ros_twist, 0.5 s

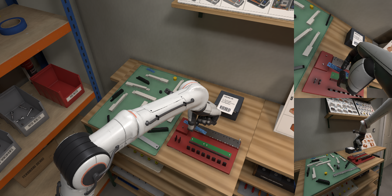R 659 -176 984, -19 6 -98, 94 -26 -20, 0, tips 24 52 155, 26 78 158, 9 62 98, -14 58 87, -31 57 79. Base. Camera 62 -328 1801, 59 38 -71, 47 -88 -9

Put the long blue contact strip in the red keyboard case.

twist: {linear: {x: -0.027, y: -0.211, z: -0.072}, angular: {x: 0.00, y: 0.00, z: 0.38}}
gripper: {position: 0.000}
thumb: {thumb_x: 0.000, thumb_y: 0.000, thumb_z: 0.000}
index: {index_x: 0.000, index_y: 0.000, index_z: 0.000}
middle: {middle_x: 0.000, middle_y: 0.000, middle_z: 0.000}
ring: {ring_x: 0.000, ring_y: 0.000, ring_z: 0.000}
little: {little_x: 0.000, little_y: 0.000, little_z: 0.000}
cmd_vel: {linear: {x: 0.000, y: 0.000}, angular: {z: 0.000}}
